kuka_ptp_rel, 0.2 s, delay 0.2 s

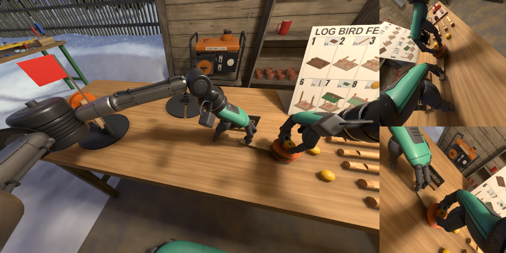R joints 138 78 -119 136 69 -61 50, 472 -202 53, -1 0 -100, 97 25 -1, 19, tips 15 29 124, 24 62 126, 6 63 125, -10 43 56, -22 41 51. L joints 95 33 -78 104 90 -60 -14, 487 -48 28, 1 -2 -100, -13 99 -2, 87, tips 15 4 125, 24 -97 125, 6 -98 125, -10 -40 66, -21 -40 59. Torso joints 127. Base. Head 11 30. Camera 212 18 360, 68 17 -72, 19 -98 -6

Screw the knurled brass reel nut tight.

R: PTP_REL {A1 -0.46, A2 1.04, A3 0.36, A4 -1.10, A5 3.42, A6 2.61, A7 -8.12}
R: GRIP(21.2)
R: SET_thumb({thumb_x -0.4, thumb_y -6.1, thumb_z 1.2})
R: SET_index({index_x 0.5, index_y 4.2, index_z 0.8})
R: SET_middle({middle_x -0.2, middle_y 3.9, middle_z 0.8})
L: GRIP(85.7)
L: SET_middle({middle_x 0.3, middle_y 1.4, middle_z -0.7})
